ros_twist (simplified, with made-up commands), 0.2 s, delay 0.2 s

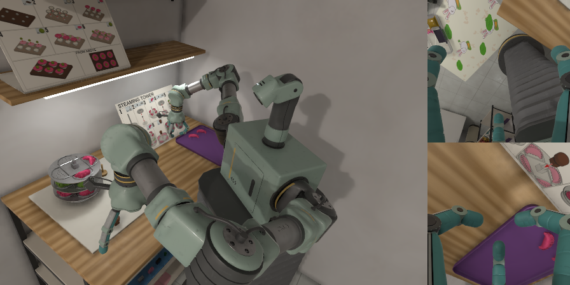R 73 -687 921, 0 1 -100, -74 -68 -1, 45, tips 0 -30 132, 27 15 133, -26 16 133. L 449 49 1176, 0 0 -100, 0 -100 0, 142, tips 0 82 147, 71 -41 147, -71 -41 147. Base. Camera 522 495 1721, -43 -72 -55, -89 43 13

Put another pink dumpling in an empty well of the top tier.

right_twist: {linear: {x: -0.232, y: -0.133, z: -0.083}, angular: {x: 0.01, y: 0.00, z: 0.05}}
right_gripper: {position: 0.045}
right_thumb: {thumb_x: 0.000, thumb_y: 0.000, thumb_z: 0.000}
right_index: {index_x: 0.000, index_y: 0.000, index_z: 0.000}
right_middle: {middle_x: 0.000, middle_y: 0.000, middle_z: 0.000}
left_twist: {linear: {x: 0.000, y: 0.000, z: 0.000}, angular: {x: 0.00, y: 0.00, z: 0.00}}
left_gripper: {position: 0.142}
left_thumb: {thumb_x: 0.000, thumb_y: 0.000, thumb_z: 0.000}
left_index: {index_x: 0.000, index_y: 0.000, index_z: 0.000}
left_middle: {middle_x: 0.000, middle_y: 0.000, middle_z: 0.000}
cmd_vel: {linear: {x: 0.000, y: 0.000}, angular: {z: 0.00}}
